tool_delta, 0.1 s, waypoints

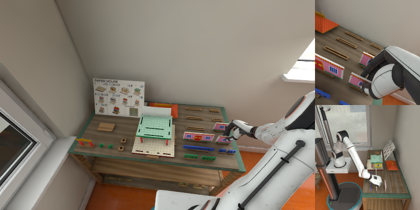R 462 772 491, -25 97 3, 10 0 99, 8, tips 22 50 176, 34 81 178, 9 78 178, -14 57 94, -30 55 85. Base. Camera 1615, 0 70 72, 100 0 0

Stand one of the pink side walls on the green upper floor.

R500500500500500500492t500504500i500495500m500496500r500500499l500500500 B500499500
